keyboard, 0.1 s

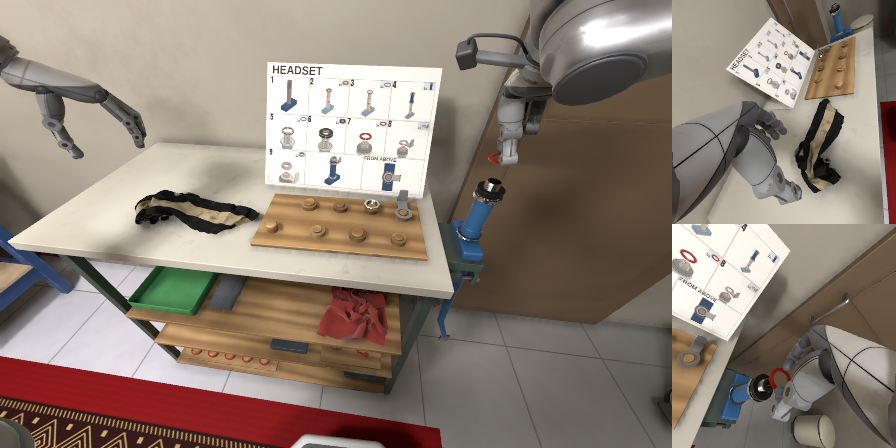R 274 196 384, 16 98 -8, 42 1 91, 17, tips 16 27 122, 18 72 124, 7 48 68, -11 46 61. L -434 213 457, 0 100 0, -82 0 -57, 81, tips 11 -2 134, 25 -100 136, 7 -100 135, -11 -100 131. Base. Head 5 42. Camera 390, 0 67 74, 100 0 0

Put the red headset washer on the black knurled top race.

R> x15 L> x1
